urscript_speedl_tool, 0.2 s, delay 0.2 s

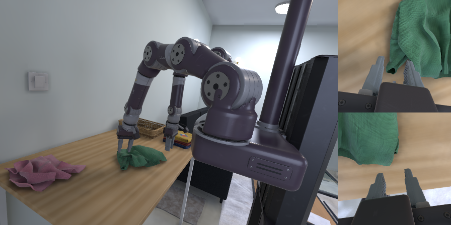R 55 382 887, 0 100 0, 38 0 92, 36. L -174 369 764, -14 98 16, 90 5 44, 38. Base. Camera 463, 3 19 98, 99 -14 0

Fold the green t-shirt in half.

speedl(in_tool([0.002, -0.009, 0.010, 0.00, 0.00, 0.00]), a=5) # right
rq_move(158) # right
speedl(in_tool([0.003, -0.002, 0.014, -0.03, -0.08, -0.02]), a=5) # left
rq_move(153) # left
set_base([0.000, 0.000, 0.00])
